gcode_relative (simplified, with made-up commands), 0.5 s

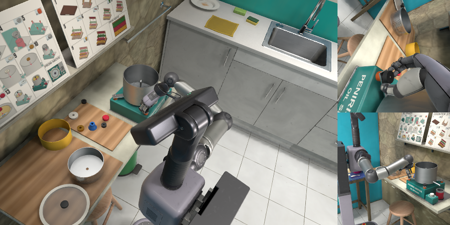R 404 -333 120, 28 -9 -96, 20 98 -4, 27, tips 13 20 104, 20 60 105, 5 58 105, -8 34 56. Base. Camera -66 347 1020, 31 -60 -74, -79 -60 16

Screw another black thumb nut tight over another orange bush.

G91 G1 X-0.2 Y0.1 Z0.3 A-0.3 B0.3 C0.1 S19.8
M100 (thumb) -0.1 5.1 0.0
M100 (index) -0.2 1.5 -0.7
M100 (middle) -0.3 -4.6 0.3
